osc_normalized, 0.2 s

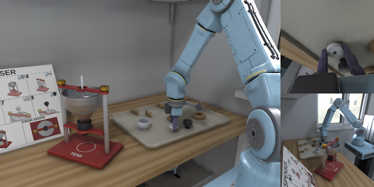R 486 -114 36, -1 0 -100, 87 -49 -1, 35. Base. Camera -119 508 441, 77 -57 -30, -59 -81 1

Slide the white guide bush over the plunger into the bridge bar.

[0.010, 0.081, 0.158, 0.000, 0.001, -0.013, 1.00, 0.000, 0.000, 0.000]
